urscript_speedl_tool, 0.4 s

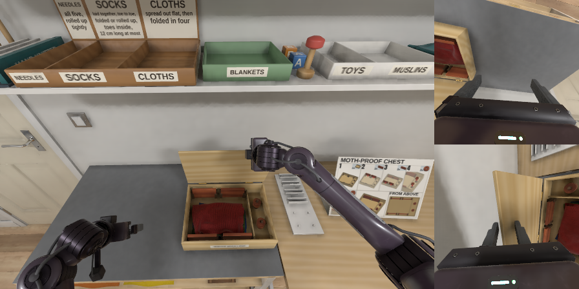R 140 500 505, -2 66 75, 1 75 -66, 35. L -317 614 256, -6 88 46, -99 0 -13, 110. Base. Head 0 42. Camera 1660, 0 67 74, 100 0 0

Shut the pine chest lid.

speedl(in_tool([0.000, 0.081, -0.061, 0.09, 0.00, 0.00]), a=5) # right
rq_move(183) # right
speedl(in_tool([0.000, -0.001, -0.001, 0.00, 0.00, 0.00]), a=5) # left
rq_move(1) # left
set_base([0.000, 0.000, 0.000])
set_head([0.00, 0.00])
